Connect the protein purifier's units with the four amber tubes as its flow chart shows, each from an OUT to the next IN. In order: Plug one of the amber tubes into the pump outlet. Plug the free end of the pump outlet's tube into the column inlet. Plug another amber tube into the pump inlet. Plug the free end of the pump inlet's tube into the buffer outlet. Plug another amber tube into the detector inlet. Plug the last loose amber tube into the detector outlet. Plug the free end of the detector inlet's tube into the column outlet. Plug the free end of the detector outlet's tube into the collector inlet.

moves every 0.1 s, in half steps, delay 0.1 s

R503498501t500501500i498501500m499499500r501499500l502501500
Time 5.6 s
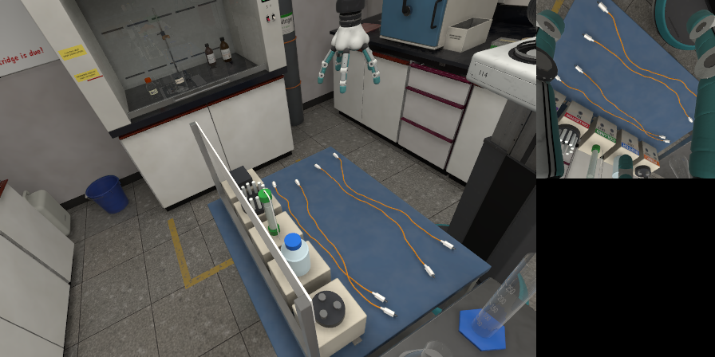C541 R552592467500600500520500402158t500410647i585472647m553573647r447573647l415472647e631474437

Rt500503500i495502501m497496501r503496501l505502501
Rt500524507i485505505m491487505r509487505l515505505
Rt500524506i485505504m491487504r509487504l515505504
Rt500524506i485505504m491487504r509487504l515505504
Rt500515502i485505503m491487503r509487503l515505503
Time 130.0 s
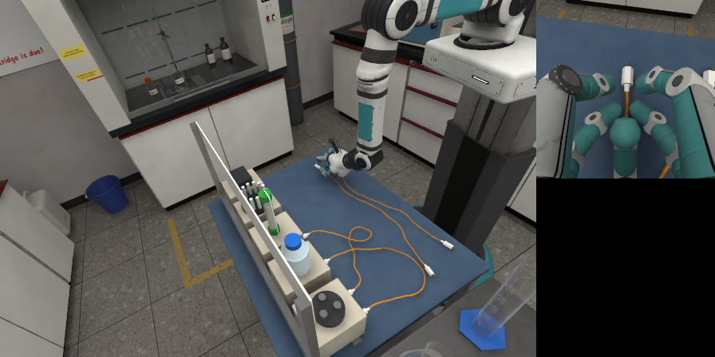C541 R529683467453560565576565496025t500472646i527491647m507510647r512483593l488497646e565544429

R481510532500510500500
R479518532498508501500
R485522526498504501500
R492520515500502500500
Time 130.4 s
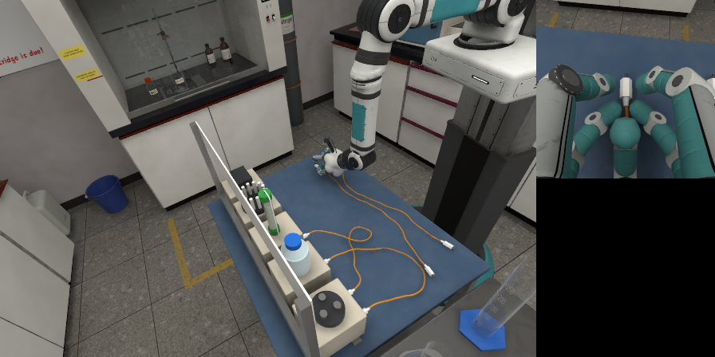C541 R526685472456560567576565491025t500472646i527491647m507510647r512483593l488497646e563546434

R496514508
R501508504
hold
hold
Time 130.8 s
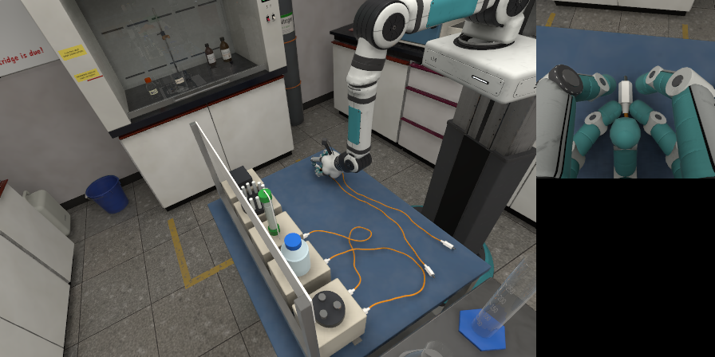C541 R525689474457560567576565491025t500472646i527491647m507509647r512483593l489496646e562550435

Rl500500501
Rm500501500
hold
R501500502
Rl498501500
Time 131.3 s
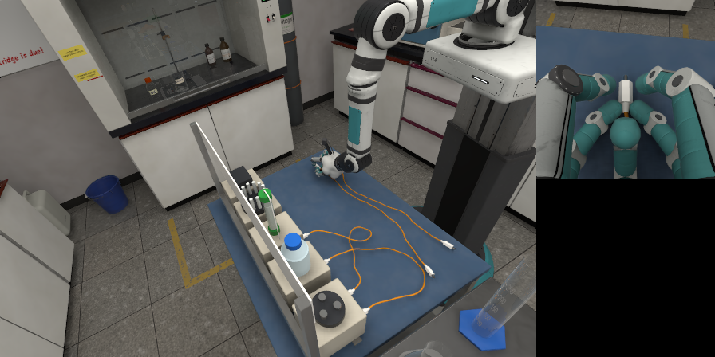C541 R525689473457560567576565491025t500472646i527491647m507509646r512483593l490496647e562550435

hold
Rm499501501l496501500
hold
Rm497498500l502503500
Rm496499500l502503500
hold
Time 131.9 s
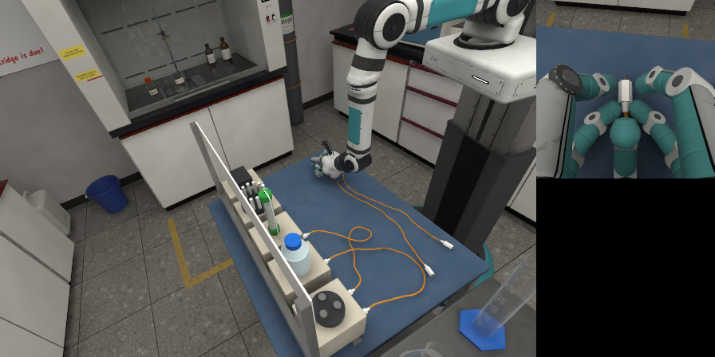C541 R525689473457560567576565491024t500472646i527491647m507508647r512483593l489496646e562550435

Rm496499499l502503500
Rm495498499
Rm494498498l502503500
Rm493497497l503503499
Rm493497496l504504498
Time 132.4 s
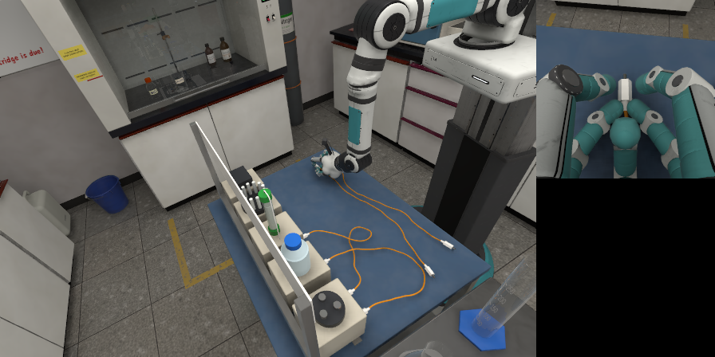C541 R525689473457560567576565491023t500472646i527491647m506507648r512483593l490497647e562550435

hold
hold
R501490502m493496496l503503499
R503480501
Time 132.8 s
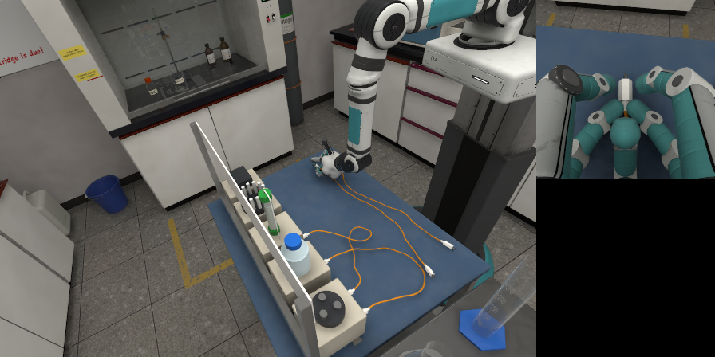C541 R525689473457560567576565491023t500472646i527491647m505508647r512483593l491497647e562550435

R501472502
R503470503
R501480504
hold
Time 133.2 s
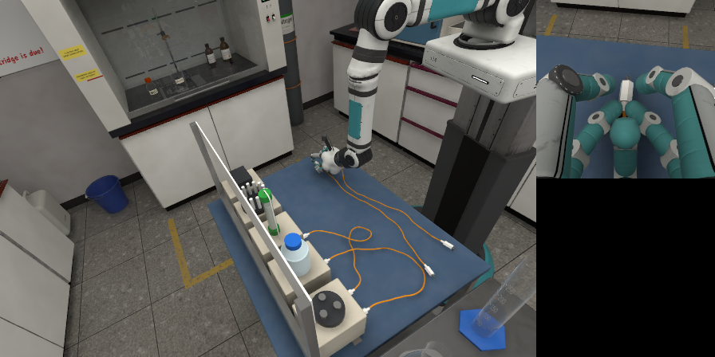C541 R525683473457560567576565491022t500472646i527491647m503507647r512483593l489497649e563545435

R501498502
hold
R500496500
R495484497498492501500
R487472494497482499500
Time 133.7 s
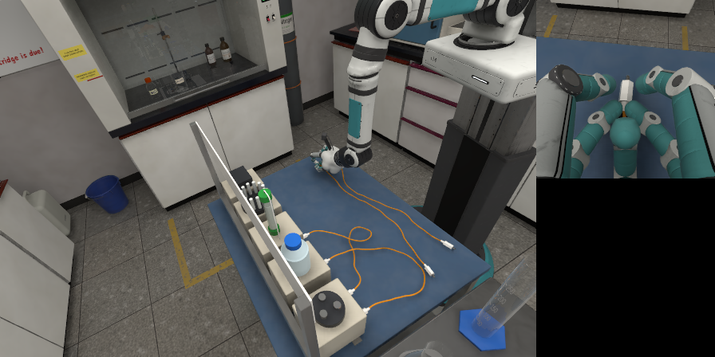C541 R524683473456560567576565491022t500472646i527491647m503507647r512483593l489497649e563544435

R480470492497472497500
R475476489495466497500
R473482488495464497500
R470486487493464498500
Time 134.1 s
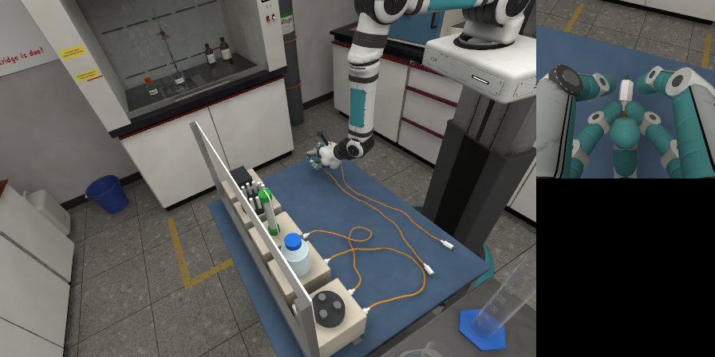C541 R519677470444563554577563506022t500472646i527491647m503507647r512483593l489497649e563537438

R470490485494464500500
R468492485492464501500
R466494486492464501500
R466496486492464501500
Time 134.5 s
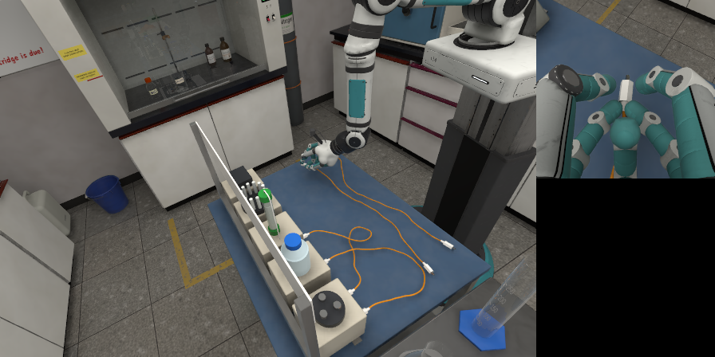C541 R512675466433566534574563523022t500472646i527491647m503507647r512483593l489497649e563533445

R463498485492464501500
R463498485492464503500
R463498485494464502500
R465500484494464502500
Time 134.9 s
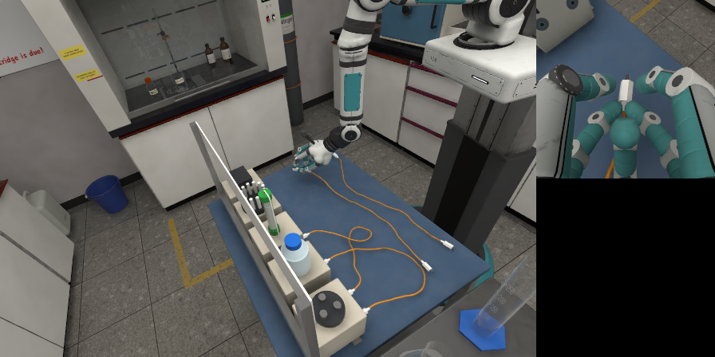C541 R503675462426566512565565539022t500472646i527491647m503507647r512483593l489497649e561532454

R463500485495464504500
R465500484496462506500
R463500485497462505500
R466500486500464506500
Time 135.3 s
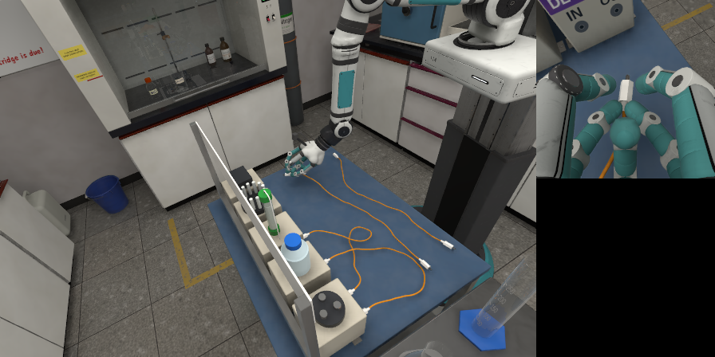C541 R495676457424564490550568553022t500472646i527491647m503507646r512483593l489497649e560534463

R466500486500464506500
R468502485502464506500
R468502487504464507500
R468500485505464509500
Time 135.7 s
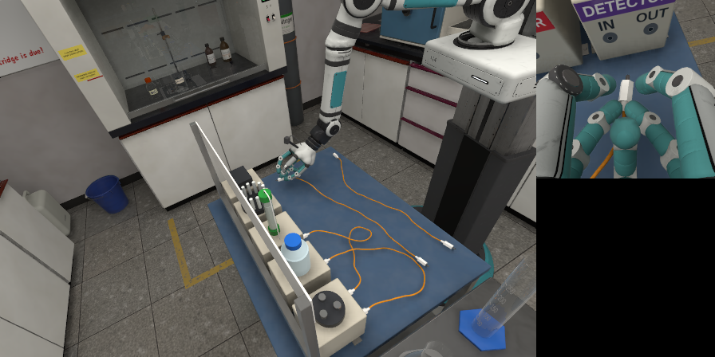C541 R487676453427562471532569566022t500472646i527491647m503507646r512483593l489497649e559538469

R468502487507466508500
R470502487507470508500
R472502486505482509500
R475502489502492506500
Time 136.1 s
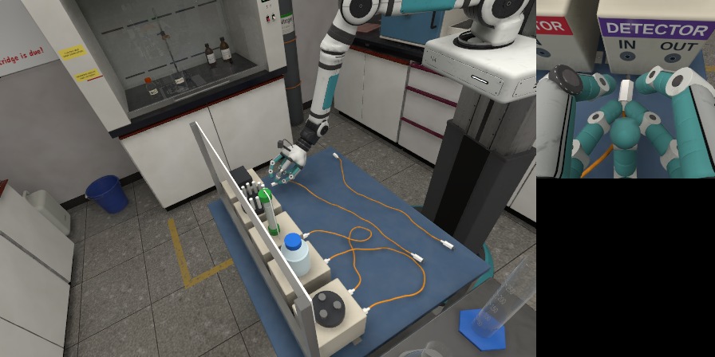C541 R480677450431559457511566574022t500472646i527491647m503507647r512483593l489497649e559544473

R487500492
R497498499501500502500
hold
hold
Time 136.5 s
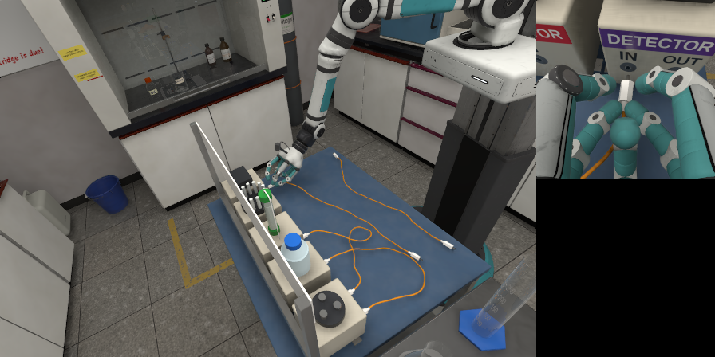C541 R478677448431558456508566575022t500472646i527491647m503507646r512483593l489497649e558546472

R494498496501498497500
R487496492503496495500
R489496493503498495500
R492496496
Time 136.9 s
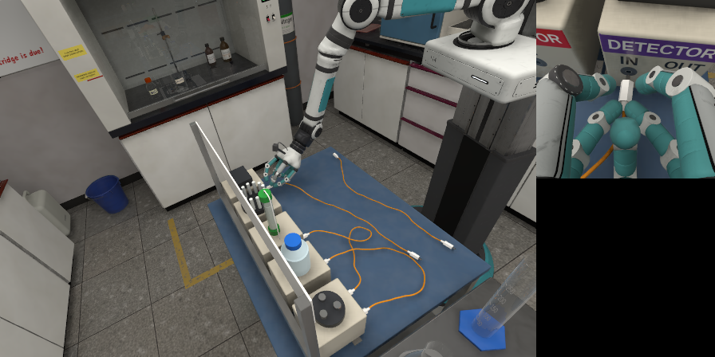C541 R476677447433560456508565576022t500472646i527491647m503507647r512483593l489497649e558546472

R495498497
R495498497
R495496497
R492496496
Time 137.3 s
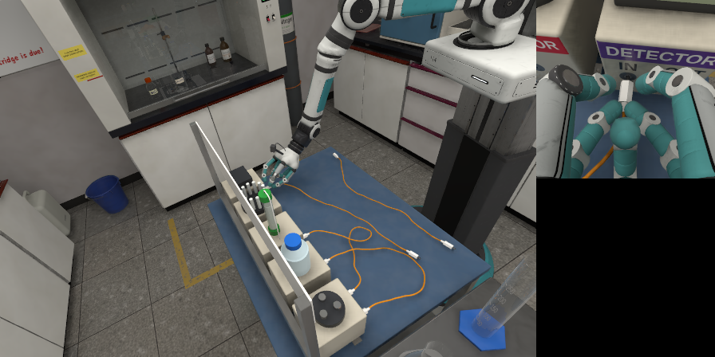C541 R474677447433561456509565576022t500472646i527491647m502507646r512483593l488498649e558546471

R491494497
R490494495
R488494496m498495497
R487494494
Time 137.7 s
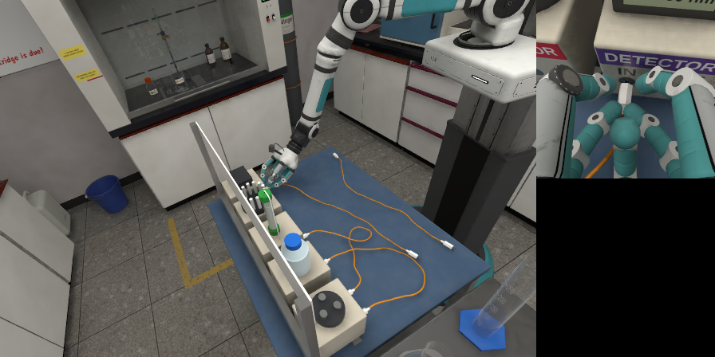C541 R473677446434561457509564576023t500472646i527491647m500509646r512483593l487498649e558546470

R485492494m500494498l505501498
R485492492
hold
R491494497
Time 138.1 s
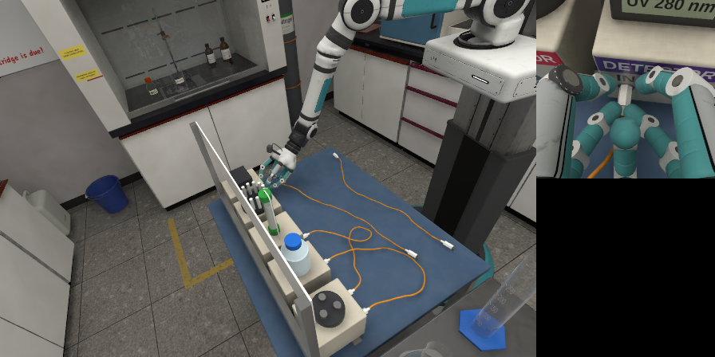C541 R472676445434561457510564576023t500472646i527491647m500510646r512483593l487499650e558547470

hold
hold
R497498499
R502500499
R504502501
